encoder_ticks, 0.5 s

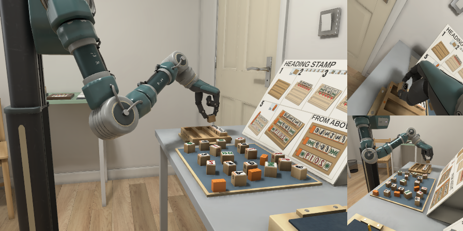R joints 18 17 -40 116 -6 -83 43, 509 -15 73, 17 1 -99, 99 2 17, 11, tips 15 29 124, 16 64 125, 6 45 63, -10 43 56, -22 42 51. Torso joints 727. Base. Camera 196 -936 263, 19 96 -20, 98 -19 0
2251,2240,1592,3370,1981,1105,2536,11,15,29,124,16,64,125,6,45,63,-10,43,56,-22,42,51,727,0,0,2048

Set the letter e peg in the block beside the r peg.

2238,2229,1593,3358,1951,1111,2563,0,17,49,117,19,44,118,6,45,63,-10,43,56,-22,42,51,727,0,0,2048
